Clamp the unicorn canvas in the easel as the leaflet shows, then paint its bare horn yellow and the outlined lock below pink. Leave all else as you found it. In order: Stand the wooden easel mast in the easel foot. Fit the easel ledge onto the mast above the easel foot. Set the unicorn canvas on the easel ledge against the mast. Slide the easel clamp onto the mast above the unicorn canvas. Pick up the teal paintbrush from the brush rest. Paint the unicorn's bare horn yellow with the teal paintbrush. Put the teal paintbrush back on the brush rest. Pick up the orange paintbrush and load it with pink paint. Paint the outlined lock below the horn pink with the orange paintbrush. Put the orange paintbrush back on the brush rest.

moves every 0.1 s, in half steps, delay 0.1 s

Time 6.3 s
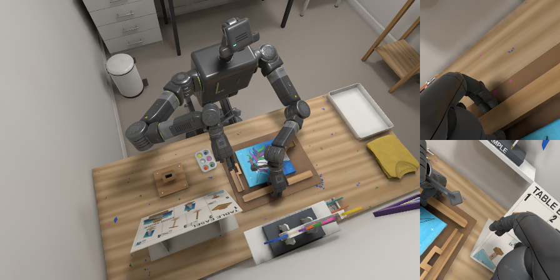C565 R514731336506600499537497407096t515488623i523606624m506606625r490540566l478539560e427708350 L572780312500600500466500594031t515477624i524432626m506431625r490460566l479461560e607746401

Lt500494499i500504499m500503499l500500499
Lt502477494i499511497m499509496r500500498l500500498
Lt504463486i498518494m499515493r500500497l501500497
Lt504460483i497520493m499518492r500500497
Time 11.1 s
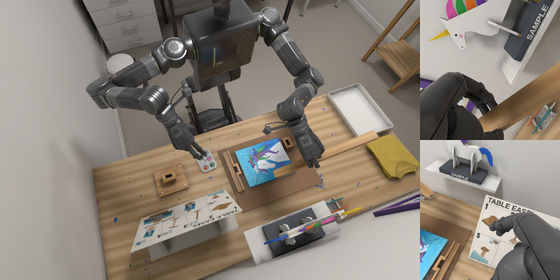C565 R486690335540590517532504406096t515488623i523606624m506606625r490540566l478539560e395680383 L592702321552585488485522596025t514475624i523434625m505434625r490457556l478458551e605698409

R502476503e499474503 L501478502e483490503
L500488504500500500500e485504502
L500496504
hold
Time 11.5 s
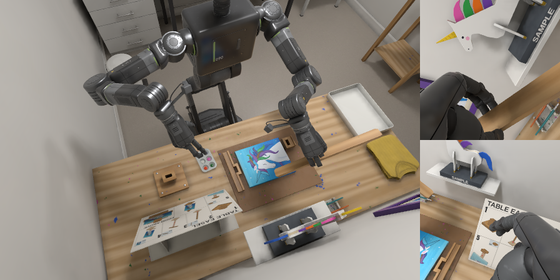C565 R486686335540590518532504406096t515488623i523606624m506606625r490540566l478539560e395675384 L592699321551585488485522596025t514475624i523434625m505434625r490457556l478458551e602696410

hold
hold
hold
B499499497
B497495489
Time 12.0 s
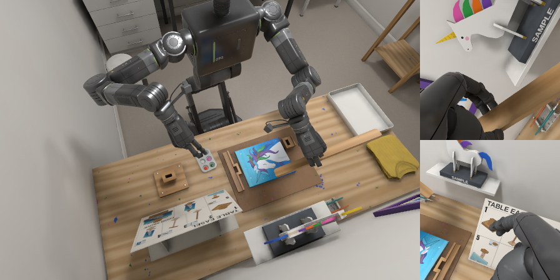C565 R486686335540590518532504405096t515488623i523606624m506606625r490540566l478539560e395675384 L592699321551585488485522596025t514475624i523434625m505434625r490457556l478458551e602697410

B495489477
R495498503500500500500 B492484465
B488479454
B485474444
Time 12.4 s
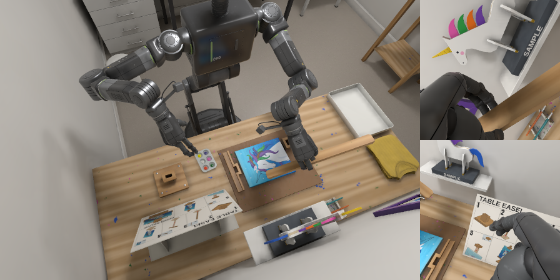C565 R476686337541590515527504404096t515488623i523606624m506606625r490540566l478539560e387675391 L580699317550585485491522597025t514475624i523434625m505434625r490457556l478458551e595697405

B483471435
B482468428
B480466423
B479464420
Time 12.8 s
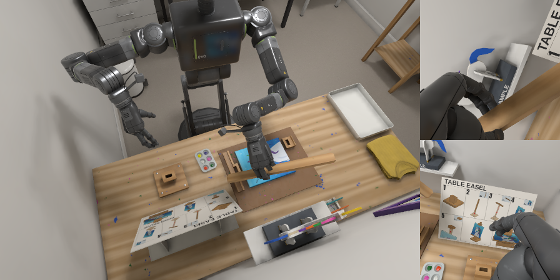C565 R440686347543590508509504401096t515488623i523606624m506606625r490540566l478539560e363675416 L540699308547585477508522597025t514475624i523434625m505434625r490457556l478458551e571697393

B478464418
B479464418
B479465420
B480466423
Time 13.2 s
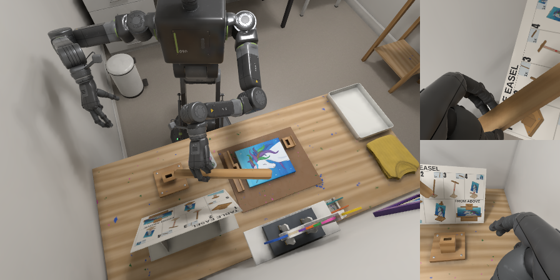C565 R399686369544590498486504401096t515488623i523606624m506606625r490540566l478539560e341675454 L487699308541585466531522593025t514475624i523434625m505434625r490457556l478458551e537697383

B481468428
R505496501 B483471434
B485474443
B488479453
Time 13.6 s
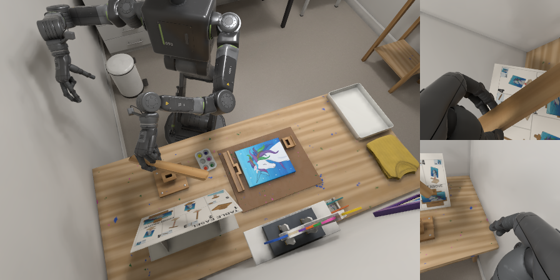C565 R368686397542590489466504406096t515488623i523606624m506606625r490540566l478539560e329675491 L441699319533585459549522584025t514475624i523434625m505434625r490457556l478458551e506697382

B491483464
B494489475
B497494487
hold
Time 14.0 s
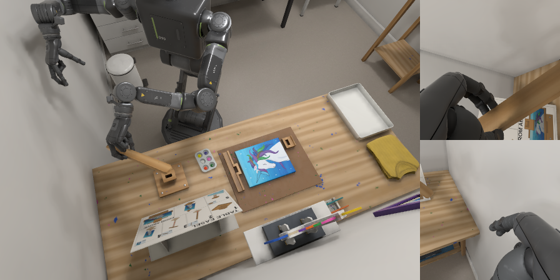C565 R354686414541590484455504411096t515488623i523606624m506606625r490540566l478539560e325676512 L418699329528585455558522578025t514475624i523434625m505434625r490457556l478458551e489697384

hold
hold
hold
hold
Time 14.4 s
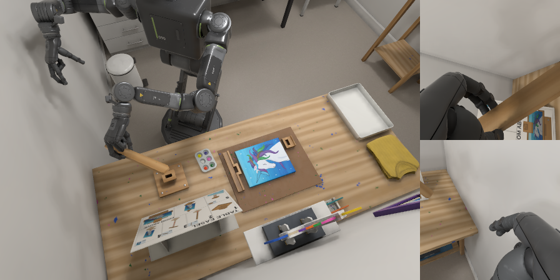C565 R354686414540590484455504411096t515488623i523606624m506606625r490540566l478539560e325675513 L417699329527585455559522578025t514475624i523434625m505434625r490457556l478458551e488697384

hold
hold
hold
L507500500499502498500
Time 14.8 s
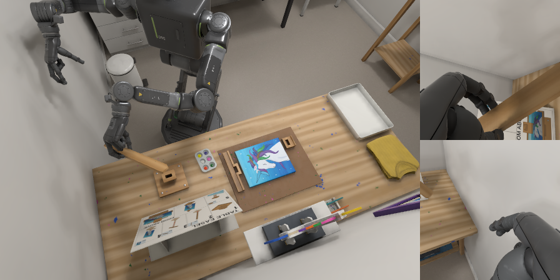C565 R353686415541590484455504411096t515488623i523606624m506606625r490540566l478539560e325675514 L417699329527585455559522578025t514475624i523434625m505434625r490457556l478458551e488697384

L521510496491508489500
L538524493483514480500
L548532490480516475500
L548532490480518475500
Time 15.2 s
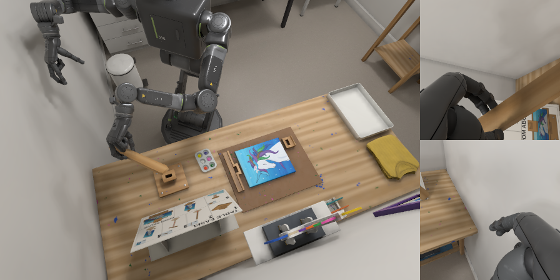C565 R353686415541590484455504411096t515488623i523606624m506606625r490540566l478539560e325675514 L420701328531580449564522573025t514475624i523434625m505434625r490457556l478458551e492699383

L545528489479518473500
L544530487479518473500
R501498502 L543528486479518473500
L544530487480518475500
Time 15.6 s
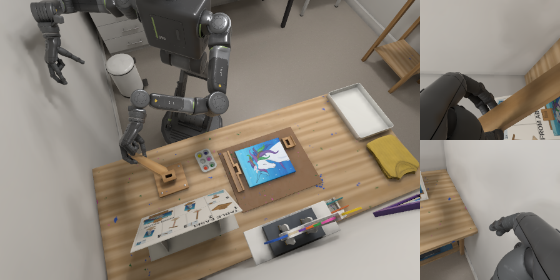C565 R354686415541590484455504411096t515488623i523606624m506606625r490540566l478539560e325675514 L429707325537565434577519562025t514475624i523434625m505434625r490457556l478458551e504702383

L546530486478518476500
L547534485478518476500
L549536484478518476500
L549540484480520475500e567500511
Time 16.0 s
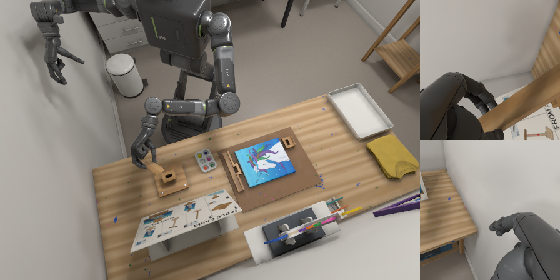C565 R353686415541590484455504411096t515488623i523606624m506606625r490540566l478539560e325675514 L438713321538547420586512549025t514475624i523434625m505434625r490457556l478458551e517705384

L552544482479520473500e568498512
L553542484480518475500e563500515
L537528492486510485500e541502513
L515508498495504496500
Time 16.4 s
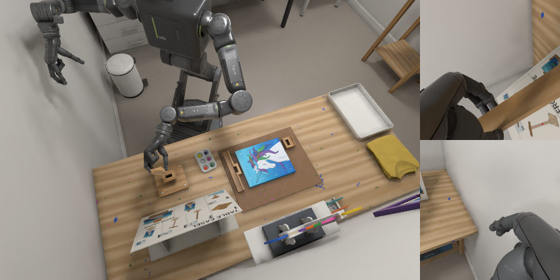C565 R353686415541590484455504411096t515488623i523606624m506606625r490540566l478539560e325675514 L448722317534528410594502535025t514475624i523434625m505434625r490457556l478458551e531705387

hold
hold
hold
L503496501
